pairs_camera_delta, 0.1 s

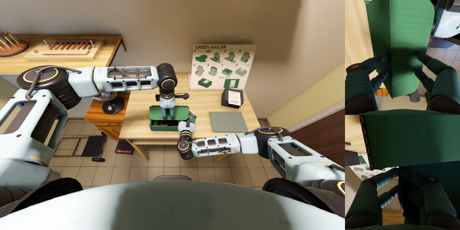R 80 -3 652, 11 -69 72, -99 -17 -1, 0, tips 19 -11 130, 19 2 129, -19 6 130, -19 -9 127. L -22 -22 581, 0 47 88, 3 88 -47, 51, tips 18 34 131, 19 -34 131, -19 -35 131, -19 33 131. Base. Head 0 58. Camera 1522, 0 -53 -85

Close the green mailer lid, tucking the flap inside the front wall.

R: position x=+7 y=+3 z=-4 rotation rx=-0.1 ry=+1.5 rz=-6.3 grip=+1 thumb thumb_x=+0 thumb_y=-3 thumb_z=+0 index index_x=+0 index_y=+3 index_z=+0 middle middle_x=+0 middle_y=+3 middle_z=+0 ring ring_x=+0 ring_y=-3 ring_z=+0 | L: position x=-1 y=+2 z=+2 rotation rx=-0.2 ry=-0.1 rz=+0.1 grip=-2 thumb thumb_x=+0 thumb_y=-1 thumb_z=+0 index index_x=+0 index_y=+1 index_z=+0 middle middle_x=+0 middle_y=+3 middle_z=+0 ring ring_x=+0 ring_y=+0 ring_z=+0 | base forward=+0 left=+0 turn_left=+0.0
